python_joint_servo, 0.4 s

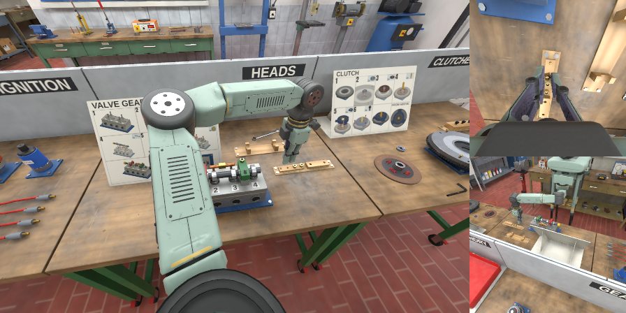R joints -16 109 93 95 71 85 6, 671 -288 83, 0 0 -100, 99 11 0, 11. Torso joints 611. Base. Head -10 44. Camera 237 -14 544, 71 -12 -69, -17 -98 0
arm.servo_j([-0.274, 1.909, 1.627, 1.658, 1.240, 1.486, 0.104])
arm.gripper.move(0.011)
torso.move(0.611)
base.move(0.000, 0.000, 0.000)
head.move(-0.174, 0.768)

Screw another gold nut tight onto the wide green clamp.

arm.servo_j([-0.447, 1.918, 1.477, 1.805, 1.208, 1.572, -0.793])
arm.gripper.move(0.000)
head.move(-0.172, 0.767)
